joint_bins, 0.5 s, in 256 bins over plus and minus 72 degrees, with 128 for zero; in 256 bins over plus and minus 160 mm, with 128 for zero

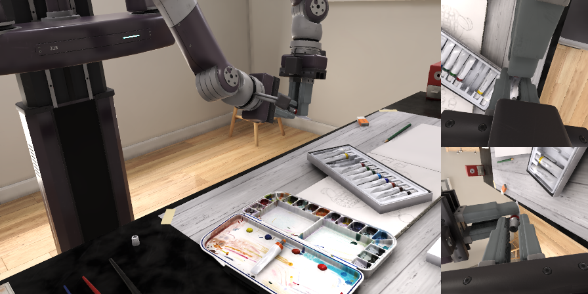R joints -41 69 23 64 116 49 104, 396 303 157, -1 89 -46, 18 -45 -87, 17. L joints 34 37 40 84 37 28 -155, 397 337 146, 9 -28 -96, -100 -5 -8, 16. Torso joints 794. Camera 960 -343 427, -72 57 -38, 64 76 -7

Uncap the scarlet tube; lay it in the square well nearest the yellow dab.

128 127 129 128 128 128 125 23 128 128 128 128 128 128 128 34 128
